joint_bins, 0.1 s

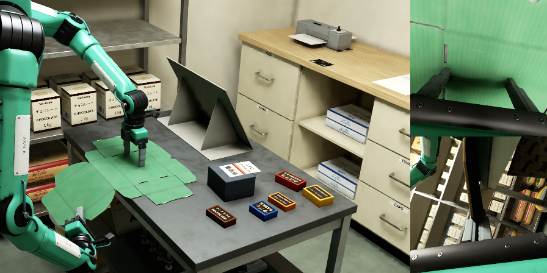R joints -16 20 -30 65 -31 71 -88, 275 -92 784, 38 90 21, 47 0 -88, 3. L joints 68 17 -111 82 -110 61 74, 532 47 855, 0 0 -100, 0 -100 0, 100. Torso joints 841. Base. Camera -281 -1531 1763, 52 74 -42, 83 -55 6

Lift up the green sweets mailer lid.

125 130 128 135 128 125 130 1 128 128 128 128 128 128 128 232 128 128 128 128
